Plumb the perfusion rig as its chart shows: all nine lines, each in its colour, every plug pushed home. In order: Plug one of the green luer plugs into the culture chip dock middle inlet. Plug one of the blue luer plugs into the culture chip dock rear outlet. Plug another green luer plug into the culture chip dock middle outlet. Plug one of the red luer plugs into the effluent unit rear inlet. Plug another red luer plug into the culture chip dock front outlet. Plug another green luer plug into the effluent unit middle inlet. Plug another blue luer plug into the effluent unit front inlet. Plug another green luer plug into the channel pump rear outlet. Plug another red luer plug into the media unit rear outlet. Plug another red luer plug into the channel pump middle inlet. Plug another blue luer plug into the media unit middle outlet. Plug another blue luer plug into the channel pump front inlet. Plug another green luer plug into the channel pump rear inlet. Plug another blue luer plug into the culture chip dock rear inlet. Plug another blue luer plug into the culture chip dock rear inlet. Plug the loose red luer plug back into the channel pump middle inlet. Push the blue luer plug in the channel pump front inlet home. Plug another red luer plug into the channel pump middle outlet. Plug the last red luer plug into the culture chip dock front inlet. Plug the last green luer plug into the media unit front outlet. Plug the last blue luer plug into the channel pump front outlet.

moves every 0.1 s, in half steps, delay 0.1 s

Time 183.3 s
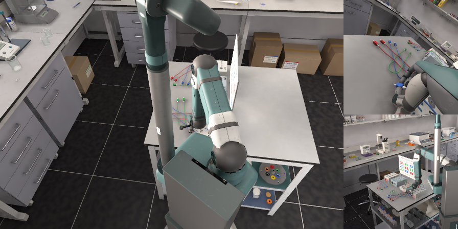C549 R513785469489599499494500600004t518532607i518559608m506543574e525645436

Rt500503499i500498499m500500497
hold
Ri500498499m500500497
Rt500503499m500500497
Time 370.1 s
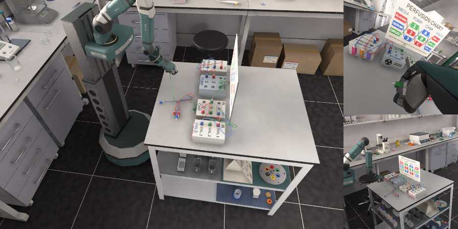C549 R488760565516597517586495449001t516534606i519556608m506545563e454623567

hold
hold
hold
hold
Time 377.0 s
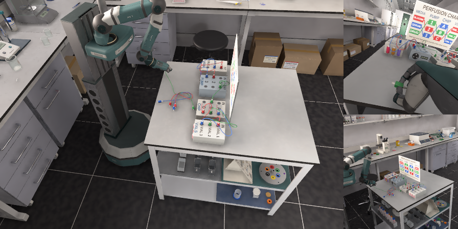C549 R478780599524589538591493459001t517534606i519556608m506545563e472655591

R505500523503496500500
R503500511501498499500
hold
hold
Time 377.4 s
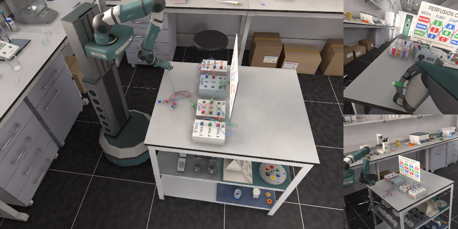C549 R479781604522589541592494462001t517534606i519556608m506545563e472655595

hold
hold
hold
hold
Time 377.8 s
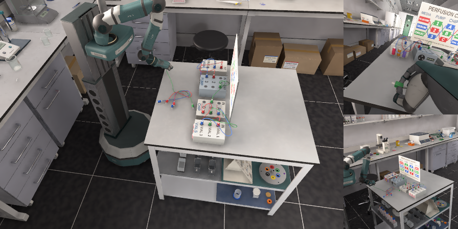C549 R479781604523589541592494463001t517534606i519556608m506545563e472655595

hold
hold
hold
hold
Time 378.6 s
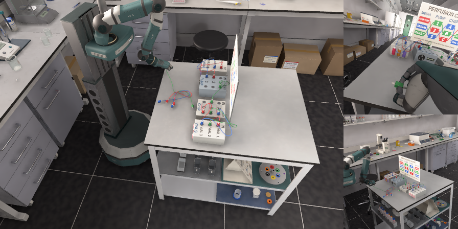C549 R479781604523589541592494463001t517534606i519556608m506545563e472655595

hold
hold
hold
hold
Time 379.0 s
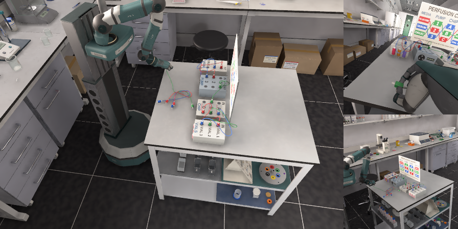C549 R479781604523589541592494463001t517534606i519556608m506545563e472655595

hold
hold
hold
hold
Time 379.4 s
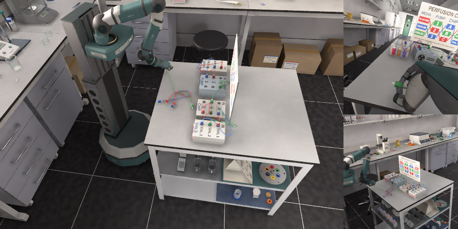C549 R479781604523589541592494463001t517534606i519556608m506545563e472655595

hold
hold
hold
hold
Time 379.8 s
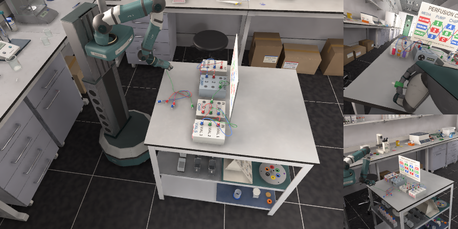C549 R479781604523589541592494463001t517534606i519556608m506545563e472655595

hold
hold
hold
hold
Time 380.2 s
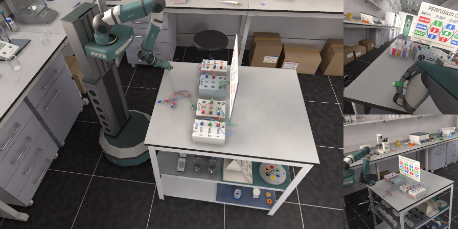C549 R479781604523589541592494463001t517534606i519556608m506545563e472655595

hold
hold
hold
hold
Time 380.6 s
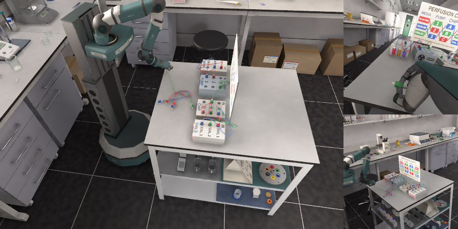C549 R479781604523589541592494463001t517534606i519556608m506545563e472655595

hold
hold
hold
hold
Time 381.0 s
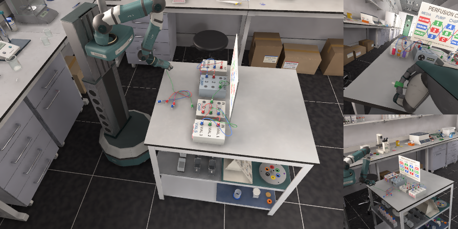C549 R479781604523589541592494463001t517534606i519556608m506545563e472655595

hold
hold
hold
hold
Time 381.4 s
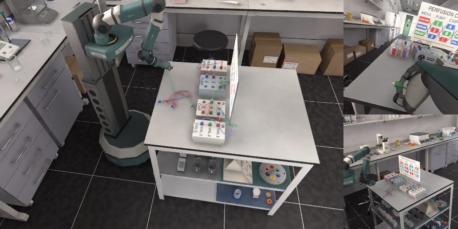C549 R479781604523589541592494463001t517534606i519556608m506545563e472655595

hold
hold
hold
hold
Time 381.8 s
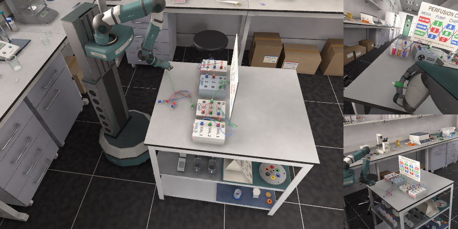C549 R479781604523589541592494463001t517534606i519556608m506545563e472655595

R504496499500502500500
R509494494503504500500
R516498487506510500500
R521506482510514499500
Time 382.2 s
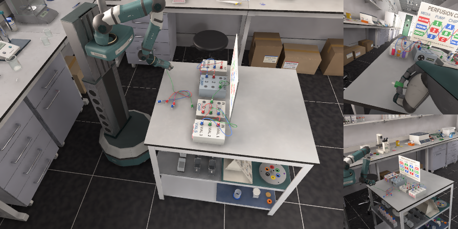C549 R480780604523588541592494461001t517534606i519556608m506545563e471654595

R519520482514518497500
R516532485518522496500
R510538487518520496500
R506538492516516496500
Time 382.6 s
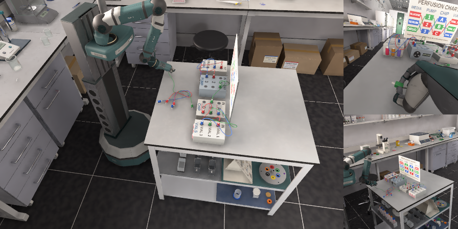C549 R484784601530584546586497450001t517534606i519556608m506545563e473660591

R503530494510510499500
R501520496506506500500t502512494i503486491
R500510497t501504498i501495497
Rt500499500i500501500
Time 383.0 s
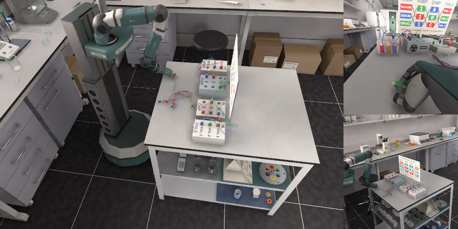C549 R486790600535579550582501443001t517534606i518556608m506545563e474668590

Rt500496501i500503500
Rt500495501i500505500
Rt499491500i499512499m500499505
Rt500494500i499510499m500499506
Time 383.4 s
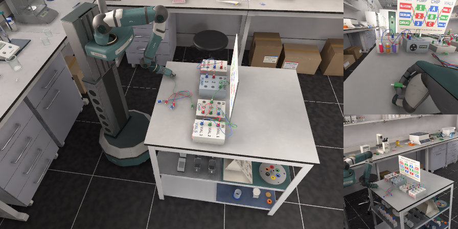C549 R486790600535579550582501442007t517530607i519559608m507545563e474668590

Rt500498499i499505500m500500506
Rm500500506
Rm500500505
Rm500499504
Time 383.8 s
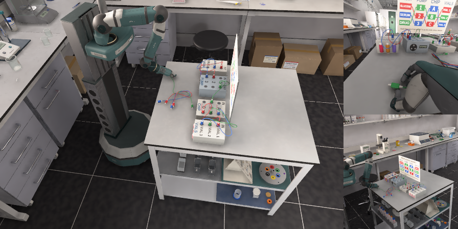C549 R485790600535579550582501442016t517525607i517568608m507544570e474668590

hold
hold
hold
hold
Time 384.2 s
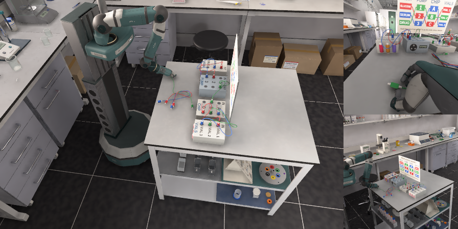C549 R485790600535579550582501442015t517526606i517568608m507543574e474668590

hold
hold
R500492500
R500482500
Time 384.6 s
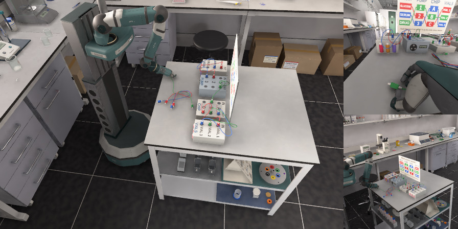C549 R485790600535579550582501442015t517526606i517568608m507543574e474668590

R500470500
R500462500
R500466500
R499474501
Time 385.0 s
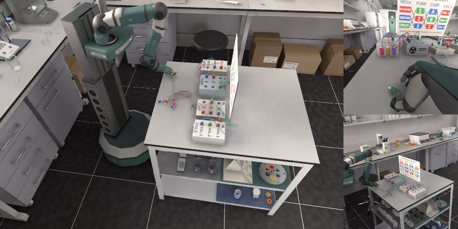C549 R486785600535579550582501442015t517526606i517568608m507543574e474663590

R499486501
hold
hold
hold
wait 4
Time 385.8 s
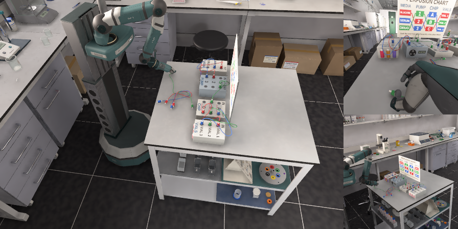C549 R485781600535579550582501442015t517526606i517568608m507543574e473659590

R504490493500502500500t500499500i500502500
R509480483501506499500
R517468461501514499500
R526464435503520497500
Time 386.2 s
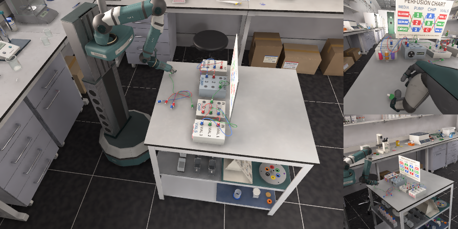C549 R487779598537579550580501440016t517525606i517569608m507543574e473657589

R535468416503526497500
R541478404504530496500
R544488399504530496500
R544496396503530494500
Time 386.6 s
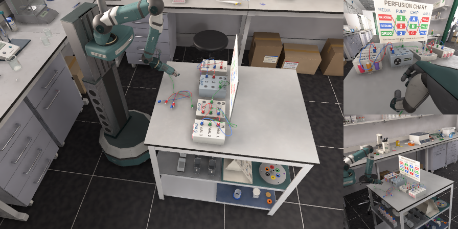C549 R495773580548576544567501426016t517525606i517570608m507543574e470649576

R542502394503528494500
R541508396503526494500
R538518404501524496500
R532526418501518496500
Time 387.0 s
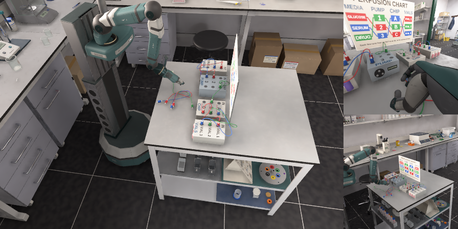C549 R505774560558573536552501414016t517525606i517570608m507543574e468649563

R520526444500512497500
R510520465501508499500
R503510483500504500500
hold
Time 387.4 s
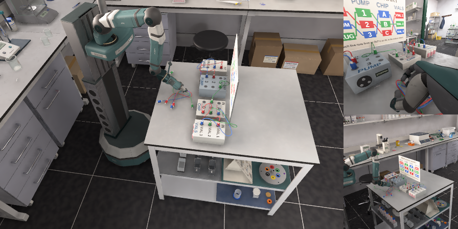C549 R509778550562572532545501411016t517525606i517570608m507543574e467654556

R497500497
hold
hold
R500500500
R500504500
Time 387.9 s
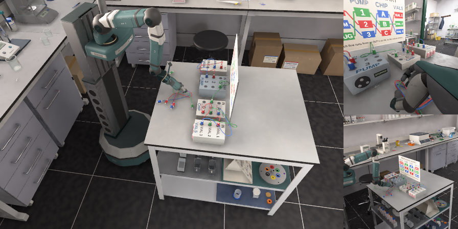C549 R509778549562572531545501410016t517525606i517570608m507543574e467655555

R501512501
R501524501
R501534501
R500536500
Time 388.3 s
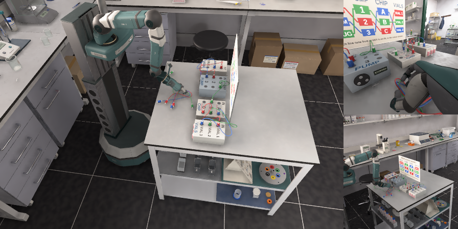C549 R509782549562572531545501411016t517525606i517570608m507543574e468657555

R500532500499500499500
R500526500
R500518500
R500510500
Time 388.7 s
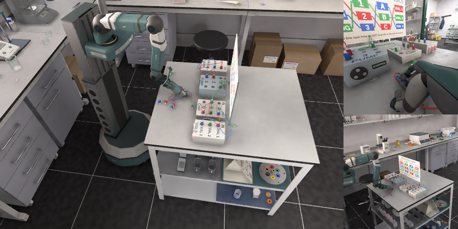C549 R509788549562572531545500411016t517525606i517570608m507543574e469665555

R500504500
hold
Rt500505500i500494500
hold
Ri500494500
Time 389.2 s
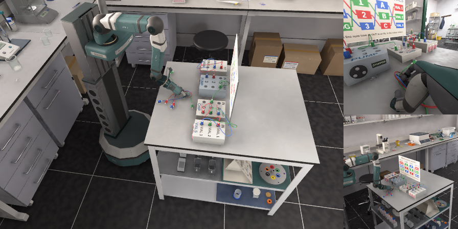C549 R509789549562572531545500411015t517526606i517568608m507543574e469666555

Ri501494500
Rt500501500i501494500
Rt500502500i501494500
Rt500503500i500494500
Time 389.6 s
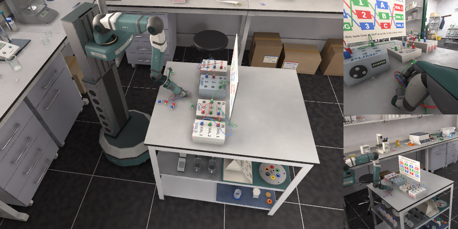C549 R509789549562572531545500411006t517530607i518559608m507543574e469666555

Rt500504500i500494500
Rt501504500i501494499
Rt500504500i501494499
Ri501495498
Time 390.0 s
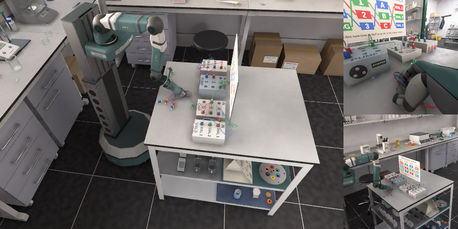C549 R509789549562572531545500411000t517534607i519553609m507543574e469666555

Rt500504500i501496499
hold
Rt500505499
Rt500506499
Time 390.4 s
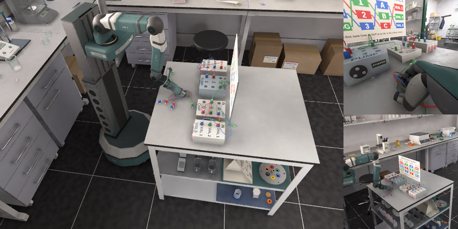C549 R509789549562572531545500411000t517537607i520549608m507543574e469666555

hold
Rt501506499
Rt501506499
Rt501507499
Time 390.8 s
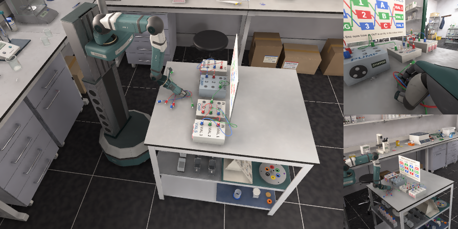C549 R509789549562572531545500411000t517540608i520550609m507543574e469666555

Rt501503498i500498498
Rt501505496i500495496m500500499
Rt502507495i501492495m500500497
Rt502508495i502492495
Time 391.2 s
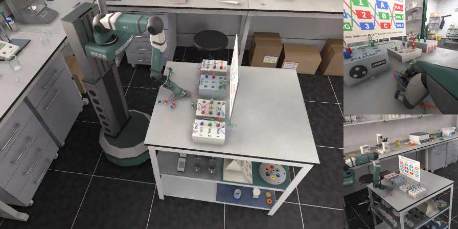C549 R509789549562572531545500411000t517541608i519551609m507543574e469666555

Rm500500497
Rm500500497
Rm500500497
Rm500500497
Rm500500497
Rm500500497
